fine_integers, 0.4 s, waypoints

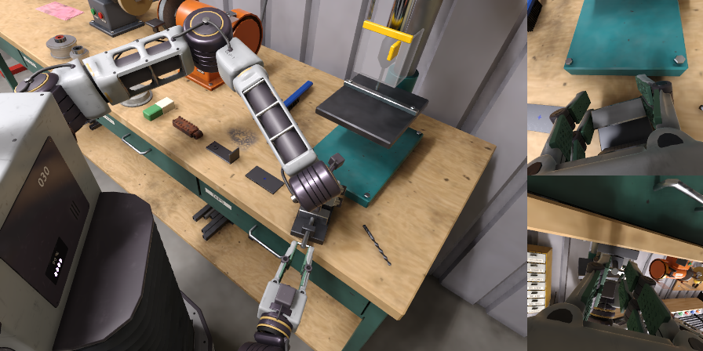R 536 16 34, 44 90 0, -90 44 5, 24. L 617 184 50, 29 57 -77, 90 -44 1, 70. Camera 411 -343 698, 8 67 -74, 100 -9 2
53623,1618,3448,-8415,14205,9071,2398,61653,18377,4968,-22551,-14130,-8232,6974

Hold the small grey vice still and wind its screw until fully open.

53631,1514,3409,-1483,18267,15646,2400,61689,18419,4939,-22516,-14099,-8196,5987
